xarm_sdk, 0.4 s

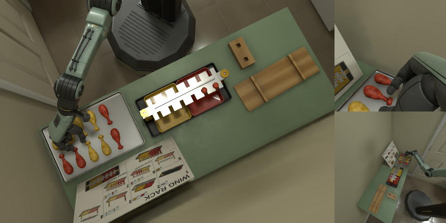R 756 235 923, 20 43 -88, 93 -36 3, 15, tips 20 33 149, 21 80 150, 8 53 89, -13 48 79. Base. Camera 564 535 2028, -9 -8 -99, -56 83 -1
arm.set_servo_cartesian([755.8, 234.8, 922.6, 177.9, -28.4, 69.7])
arm.set_gripper_position(108)
arm.move_thumb(19.7, 32.7, 148.6)
arm.move_index(20.7, 80.2, 150.3)
arm.move_middle(8.2, 52.7, 89.1)
arm.move_ring(-13.3, 48.2, 79.4)
base.move(0.0, 0.0, 0.0)

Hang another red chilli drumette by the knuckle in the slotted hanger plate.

arm.set_servo_cartesian([776.1, 219.9, 906.8, 181.7, -28.1, 60.8])
arm.move_thumb(20.0, 33.2, 148.6)
arm.move_index(19.9, 80.2, 150.2)
arm.move_middle(8.0, 53.0, 88.5)
arm.move_ring(-13.4, 48.9, 79.0)
